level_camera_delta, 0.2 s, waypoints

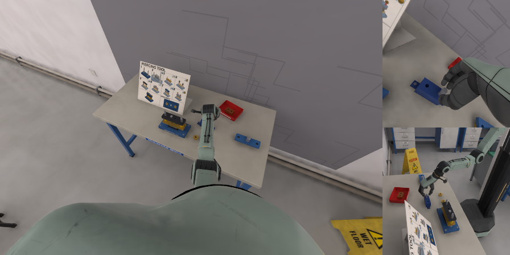R 130 835 666, 1 100 0, 43 0 90, 25, tips 19 34 149, 31 78 150, 8 78 150, -13 49 79. Base. Camera 1713, 0 81 59, 100 0 0

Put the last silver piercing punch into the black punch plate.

R500499500500499499492t500506500i500494500m500496500r499500499 B500500500
